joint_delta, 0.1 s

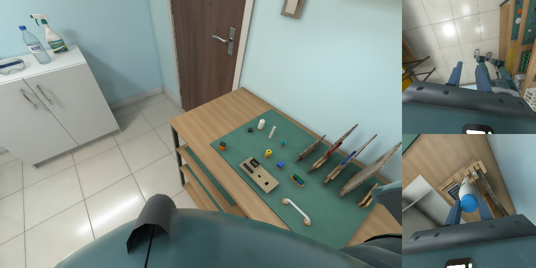R joints 57 120 -108 57 133 -64 100, -20 -777 222, 0 1 -100, 6 -100 -1, 35. L joints 144 82 -117 125 111 -108 44, 308 350 415, 0 0 -100, 0 -100 0, 31. Torso joints 488. Base. Head -12 48. Camera 106 -16 634, 65 -14 -74, -21 -98 0

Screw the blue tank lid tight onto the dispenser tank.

R494499499500508502542495 B500500500
